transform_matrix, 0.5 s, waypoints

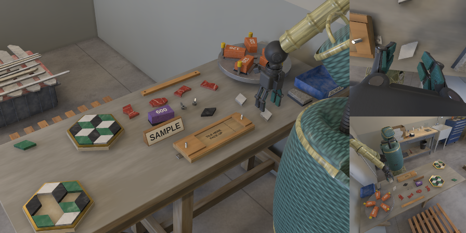R 492 -149 66, 0 0 -100, -8 -100 0, 65. Base. Camera -444 866 1039, 67 -41 -62, -52 -85 0
matrix: 0.997 -0.077 -0.005 0.492 -0.077 -0.997 -0.003 -0.149 -0.004 0.003 -1.000 0.066; gripper: 0.065
base: 0.000 0.000 0.000

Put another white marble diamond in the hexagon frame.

matrix: 0.998 -0.070 -0.005 0.491 -0.070 -0.998 -0.003 -0.149 -0.005 0.003 -1.000 0.026; gripper: 0.054
